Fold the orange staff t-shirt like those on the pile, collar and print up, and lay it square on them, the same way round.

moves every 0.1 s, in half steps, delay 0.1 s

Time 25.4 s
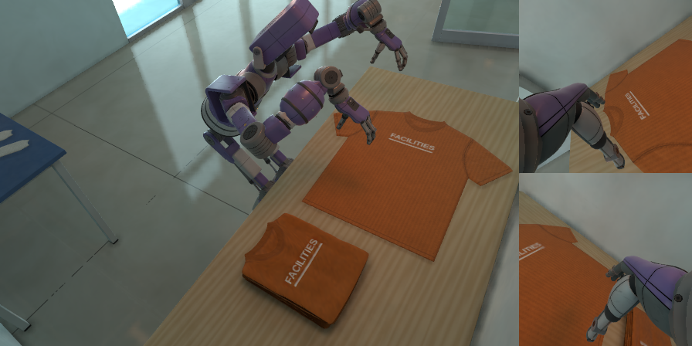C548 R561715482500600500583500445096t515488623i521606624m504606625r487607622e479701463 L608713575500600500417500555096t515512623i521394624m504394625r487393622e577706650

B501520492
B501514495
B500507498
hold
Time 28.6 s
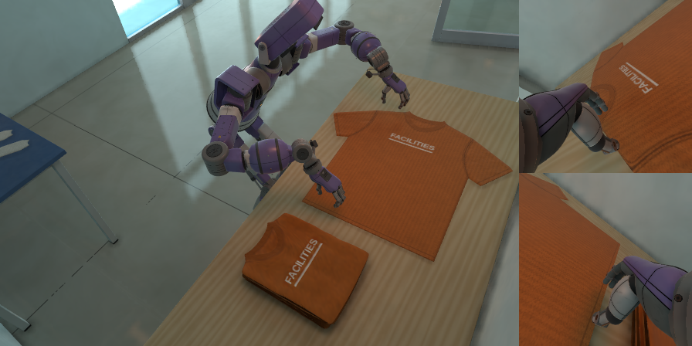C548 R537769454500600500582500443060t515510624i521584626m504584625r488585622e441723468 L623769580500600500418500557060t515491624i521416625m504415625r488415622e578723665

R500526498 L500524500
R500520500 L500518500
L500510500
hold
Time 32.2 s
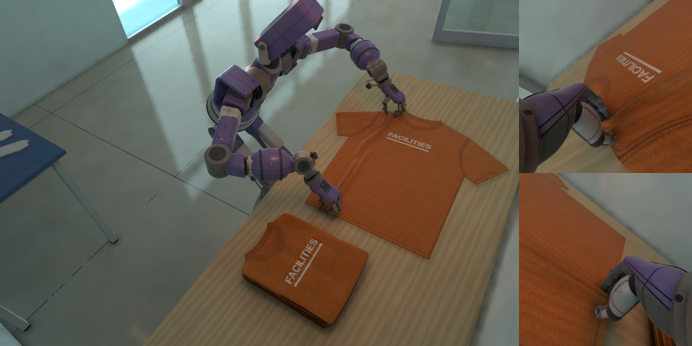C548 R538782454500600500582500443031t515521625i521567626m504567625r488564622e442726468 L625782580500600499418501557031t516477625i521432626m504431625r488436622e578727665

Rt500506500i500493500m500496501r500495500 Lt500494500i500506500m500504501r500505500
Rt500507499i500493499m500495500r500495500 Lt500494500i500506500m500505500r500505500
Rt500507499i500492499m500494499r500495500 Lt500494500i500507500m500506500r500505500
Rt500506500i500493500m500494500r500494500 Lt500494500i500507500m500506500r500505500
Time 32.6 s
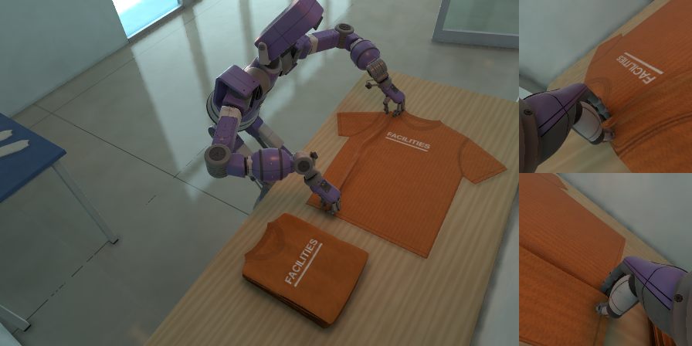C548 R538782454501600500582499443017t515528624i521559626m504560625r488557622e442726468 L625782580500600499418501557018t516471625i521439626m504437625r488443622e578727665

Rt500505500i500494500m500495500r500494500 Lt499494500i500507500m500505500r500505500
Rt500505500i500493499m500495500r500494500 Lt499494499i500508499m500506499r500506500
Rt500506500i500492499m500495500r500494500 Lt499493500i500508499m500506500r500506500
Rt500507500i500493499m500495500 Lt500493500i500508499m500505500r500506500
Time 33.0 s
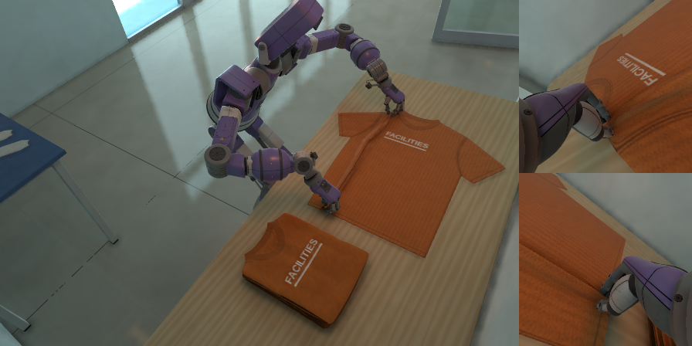C548 R538782454501600500582499443008t515531625i521553626m504555625r488550622e442726468 L625782580500600499418501557007t515466625i521445626m504443625r488448622e578727665

Rt500508499i500494498m500495500 Lt500493499i500504499m500505500
Rt500503499m500494500 Lt500497499i500502499m500506499
Rt500507498i499497499m500498499 Lm500507499
Rt502523493i498490496m500495497 Lm500507499r500501499
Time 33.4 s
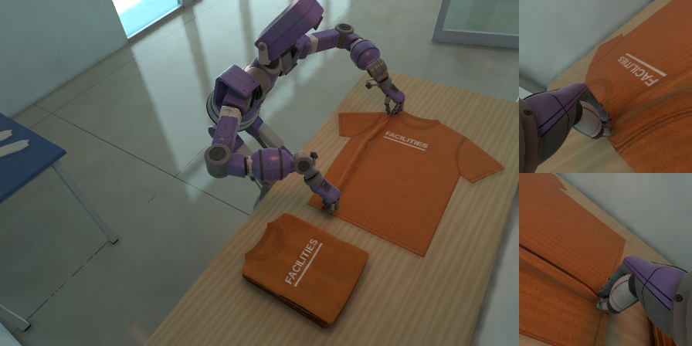C548 R538781454501600500582499443004t515531626i522549625m504550626r488547622e442726468 L625782580500600499418501557004t515467626i521449626m504447626r487452622e578727665

Rt504538484i497482491m501492494 Lt500486496i499507498m500503498
Rt506547476i497476487m501488493 Lt502470489i498515494m500506496
Rt506545476i497475487 Lt505457479i497523489m501510493
Lt506455476i498526487m501512493
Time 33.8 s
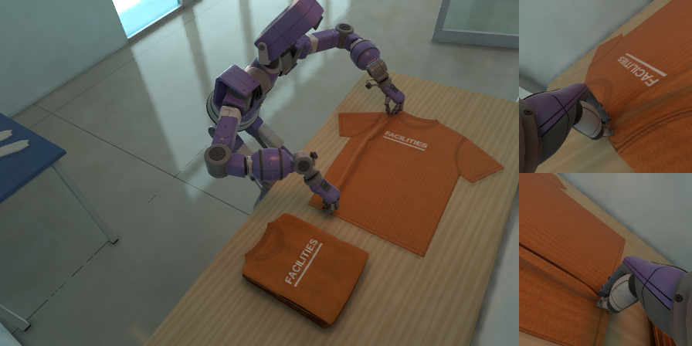C548 R537782454500600500582500443002t515534625i522551626m506551626r488547622e442726468 L624782580500600500418500557002t515466625i520449626m504448626r487453622e578727665

hold
hold
hold
hold
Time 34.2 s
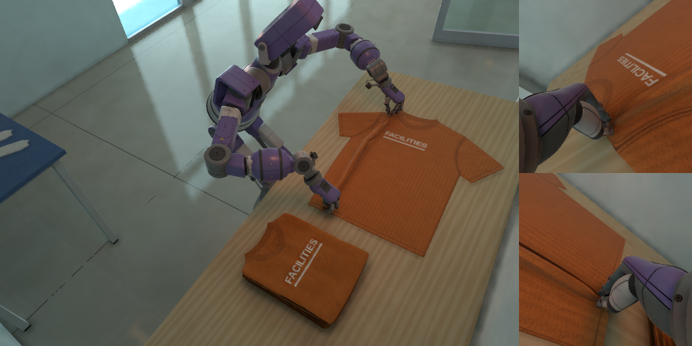C548 R537782454500600500582500443002t516534625i521550626m507551626r488547622e442726468 L624782580500600500418500557001t515465625i521449626m502449626r487453622e578727665

hold
hold
hold
hold
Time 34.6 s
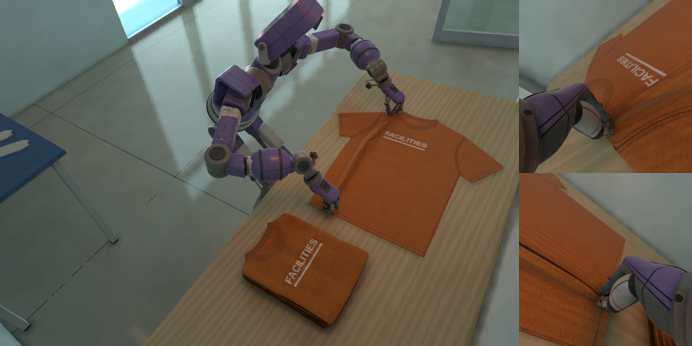C548 R537782454500600500582500443002t516534625i521550626m507551626r488547622e442726468 L624782580500600500418500557001t515465625i521449626m502449626r487453622e578727665

Lt506456476
hold
hold
hold
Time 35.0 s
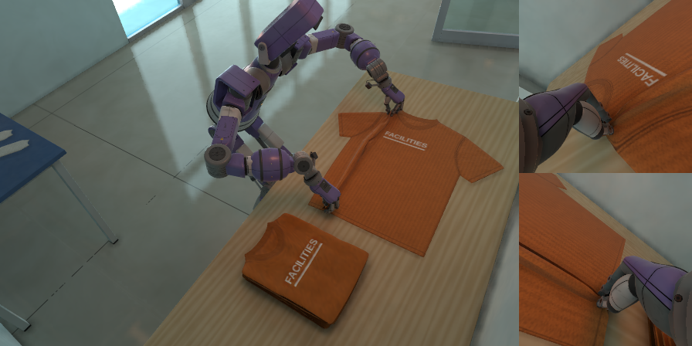C548 R537782454500600500582500443002t516534625i521550626m507551626r488547622e442726468 L624782580500600500418500557001t515465625i521449626m502449626r487453622e578727665

hold
hold
hold
hold
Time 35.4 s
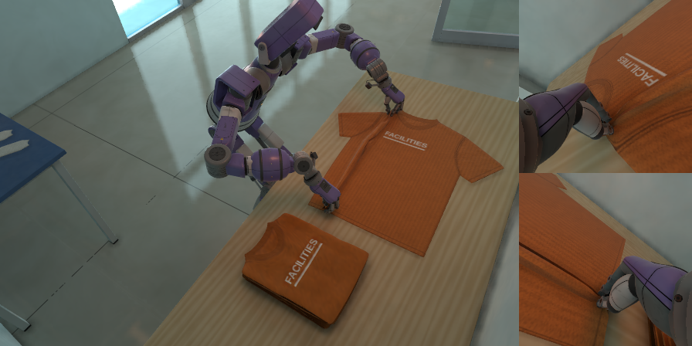C548 R537782454500600500582500443002t516534625i521550626m507551626r488547622e442726468 L624782580500600500418500557001t515465625i521449626m502449626r487453622e578727665

hold
hold
hold
R502500498 L502498500
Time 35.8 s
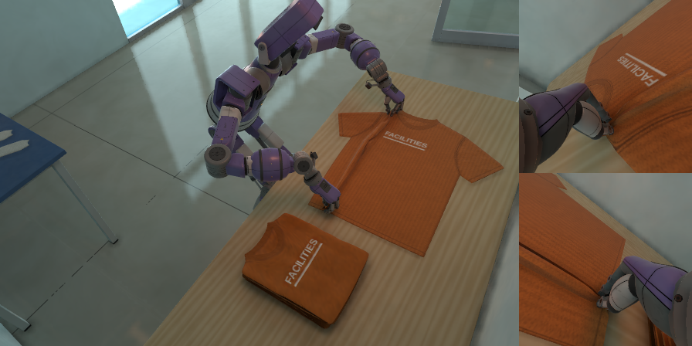C548 R537782454500600500582500443002t516534625i521550626m507551626r488547622e442726468 L624782580500600500418500557001t515465625i521449626m502449626r487453622e578727665

R502488498500498498500 L504488499500498498500e500490502
R505474495497498497500 L507474496497500495500
R508462492497500495500 L511462494497500495500
R516458490497500495500 L516456488497500495500
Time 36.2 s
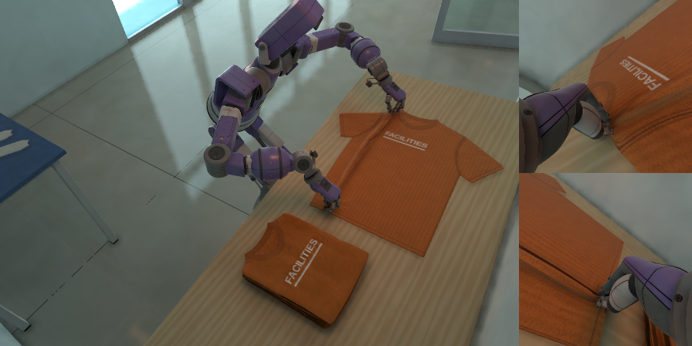C548 R538778453502600499582498444002t516535625i521550626m508552626r488547622e442725468 L626778580502600498418503557001t515465625i521449626m502449626r487453622e578726665

R523456485495500495500 L521454485497500495500
R529454481495500495500 L529454481494500493500
R527458482497500495500 L527460482
R518474488 L518474488497500497500
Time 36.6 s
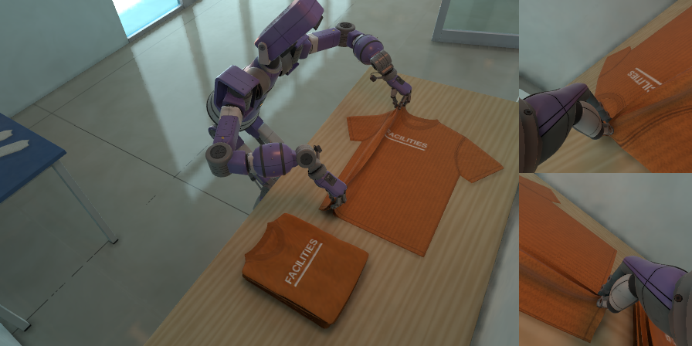C548 R544768450506600496582493444002t516535625i521550626m508552626r488547622e444724467 L631768576506600496418508556001t515465625i521448626m502449626r487453622e579725663

R505492495500500498500 L507492496
hold
L500500500
hold
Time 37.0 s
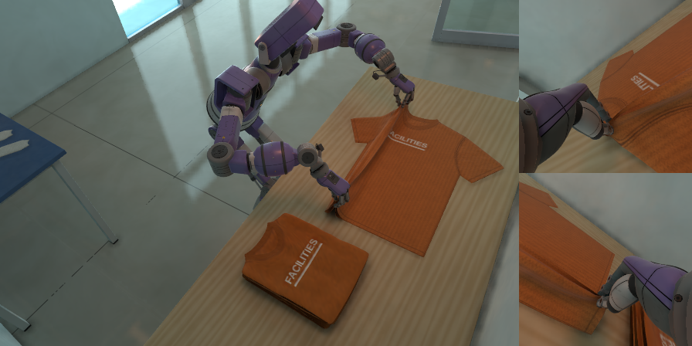C548 R545766448507600495582491444002t516535625i521550626m508552626r488547622e446723467 L632766575507600495418509556001t515465625i521448626m502449626r487453622e580724662

hold
hold
hold
hold
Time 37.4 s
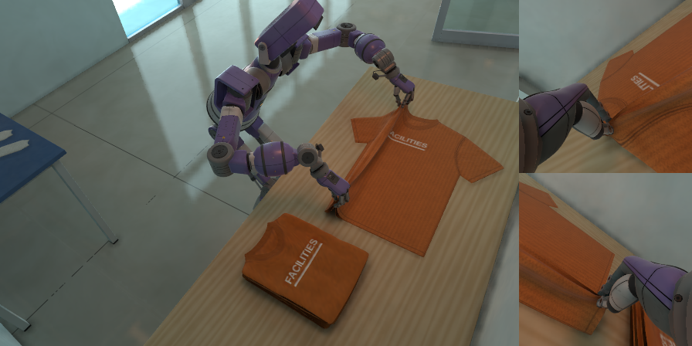C548 R545766448507600495582491444002t516535625i521550626m508552626r488547622e446723467 L632766575507600495418509556001t515465625i521448626m502449626r487453622e580724662

hold
hold
R505494497 L505494497
R512486491498500498500 L510484492500500498500
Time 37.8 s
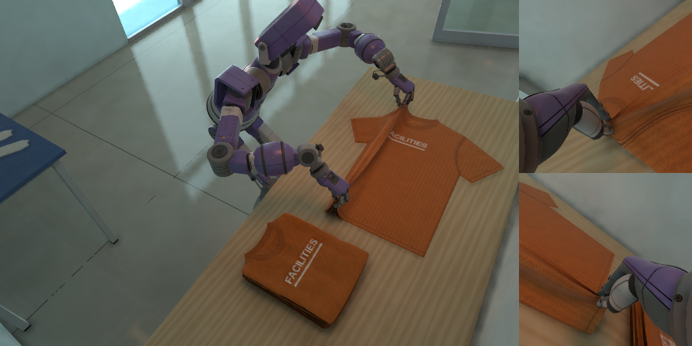C548 R545766448507600495582492444002t516535625i521550626m508552626r488547622e446723467 L632766575507600495418509556001t515465625i521448626m502449626r487453622e580724662

R520474488497500497500 L520474488497500497500
R525466482497500497500 L525466484497500495500
R530458479497500495500 L530458479497500495500
R538452475494500493500 L535452474496500493500i497527486
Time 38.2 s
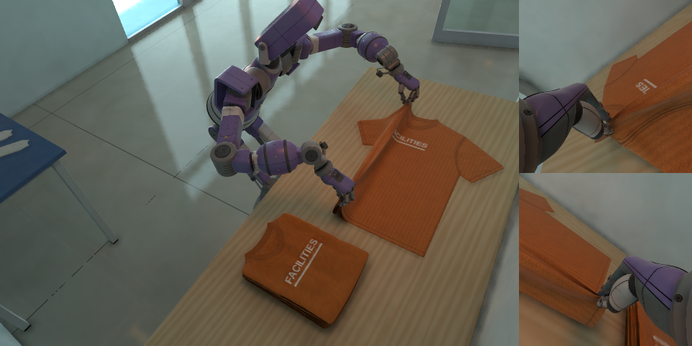C548 R550760445509599494582489444002t516535625i521550626m508552626r488547622e449723466 L637760572510599493418512556001t515465625i521448626m502449626r487453622e582724659

R537450473494500493500 L540450475496500493500e516482470
R537450473496500493500 L538450475494500493500e516482468
R538450475496500493500 L537448473494500493500
R538450475494500493500 L538448475496500493500
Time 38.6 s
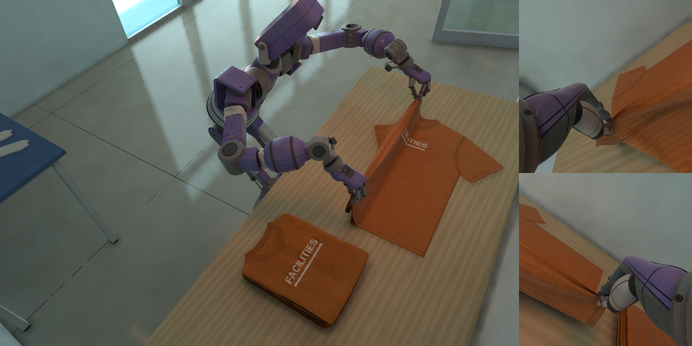C548 R558749440514599491581483444002t516535625i521550626m508552626r488547622e456721466 L645749566514598490419517556001t515465625i522448626m502449626r487453622e585721652

R539448473494500493500 L540448475496500493500
R537450473494500493500 L538450475494500493500
R537450473494500493500 L537450473494500493500
R537450473494500493500 L537448473496500493500
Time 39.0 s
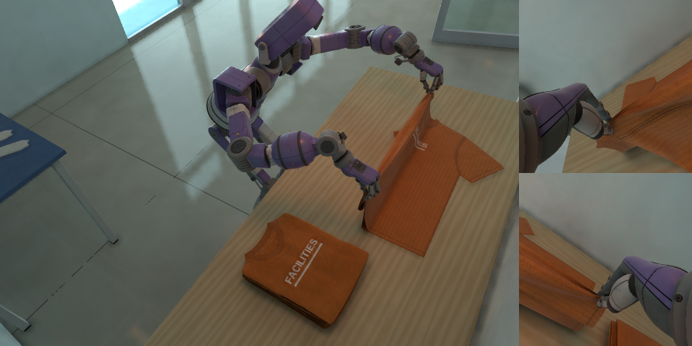C548 R566739434519597487580477445002t516535625i521551626m508552626r488547622e465718466 L653738561519597487420523555001t515465625i522448626m502449626r487453622e588719644

R539446473494500493500 L539448473496500493500
R540448475494500493500 L540448475494498493500
R538450475494502493500 L538450475494498491500
R538450475494502493500 L538450475496500491500
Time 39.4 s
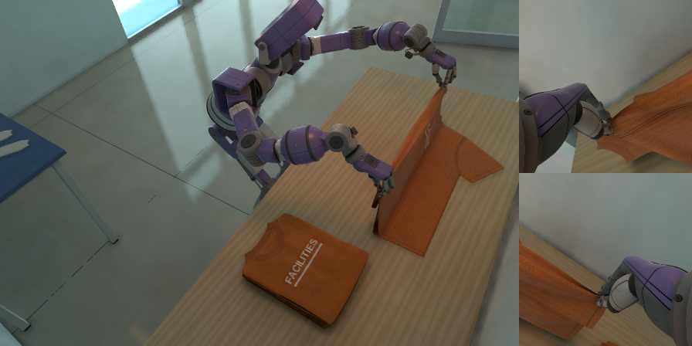C548 R575727428524596484579471446002t516535625i521551626m508552626r488547622e475714467 L662727555523596484421528554001t515464625i522448626m502449626r487453622e590715634

R534456476497500495500 L534454476496500493500
R527462482497500495500 L527462482497500495500
R519470486 L519472486
R514478491497500497500 L514478491497500497500
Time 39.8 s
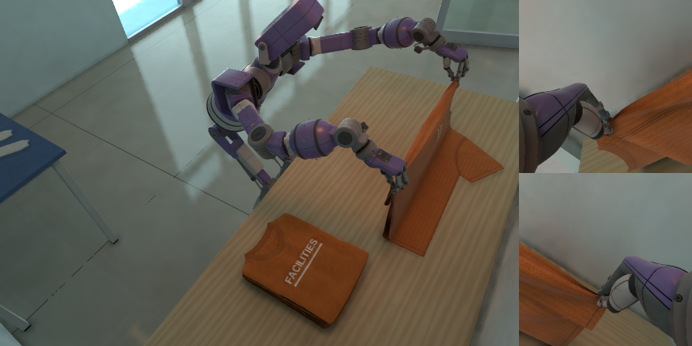C548 R582718423527594482578467446002t516535625i521551626m508553626r488547622e484709470 L669718550527594481422533553001t515464625i522448626m502449626r487453622e591710625

R509490494
R502498498 L504498499
hold
hold
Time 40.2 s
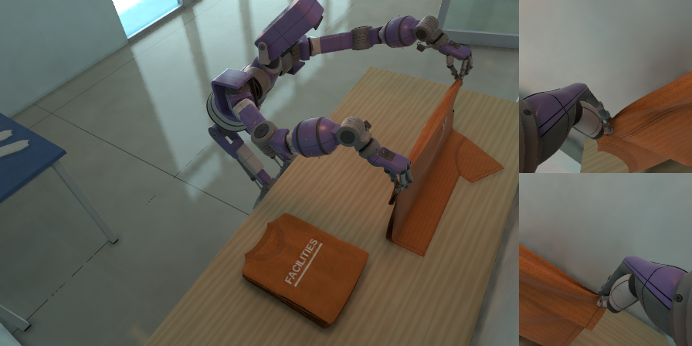C548 R583716422528594481577466447002t516535625i521551626m508553626r488547622e487707472 L670717549528594480422534553001t515464625i522448626m502449626r487453622e591709622

hold
hold
R500500500
hold
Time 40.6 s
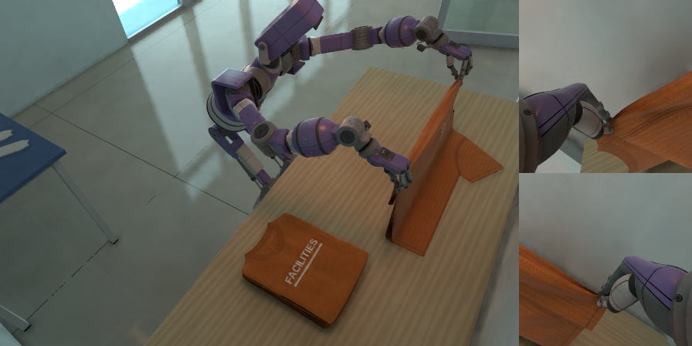C548 R583716422528594481577466447002t516535625i521551626m508553626r488547622e487707471 L670716549528594480422534553001t515464625i522448626m502449626r487453622e591709622

hold
hold
hold
hold
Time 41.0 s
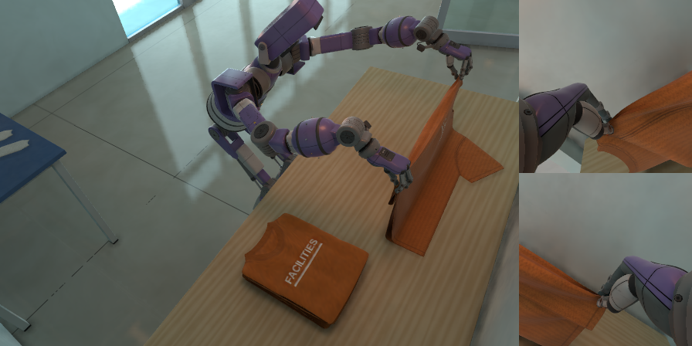C548 R583716422528594481577466446002t516535625i521551626m508553626r488547622e487707472 L670717549528594480422534553001t515464625i522448626m502449626r487453622e591709622

hold
hold
R497504503 L497502503e500494510
R491508506 L491506506
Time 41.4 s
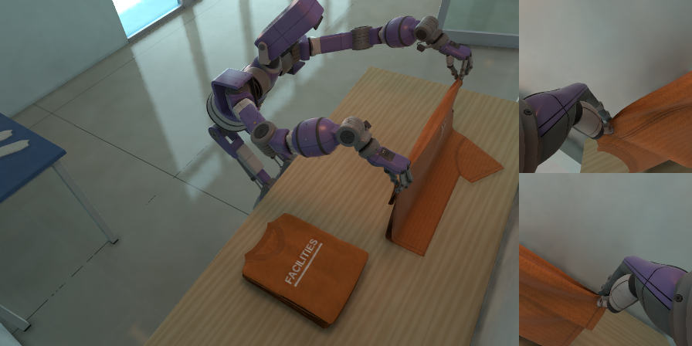C548 R583716422528594481577466447002t516535625i521551626m508553626r488547622e487707472 L670717549528594480422534553001t515464625i522448626m502449626r487453622e591709622

R485512507500500502500 L488510511500500500500
R484514510 L484516512502500502500
R480520512 L481520514
R477522515502500502500 L477524515500500502500
